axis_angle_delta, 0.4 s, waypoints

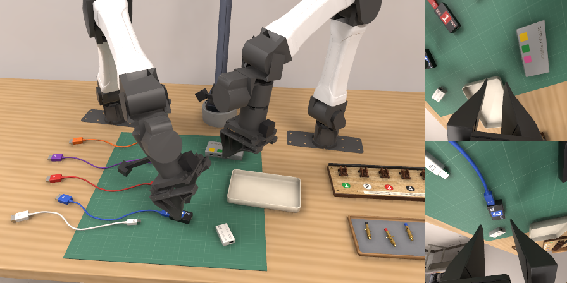R 405 -8 38, 8 50 -86, -99 13 -2, 48. L 240 67 71, 10 -9 -99, -86 50 -13, 30. Camera 921 162 610, -79 -16 -60, -19 98 0

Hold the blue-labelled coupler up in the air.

right position: -0.2 1.2 -2.2; rotation: 0.05 0.06 1.00 1.1
left position: 0.0 0.1 -0.1; rotation: 0.15 -0.05 -0.99 0.3
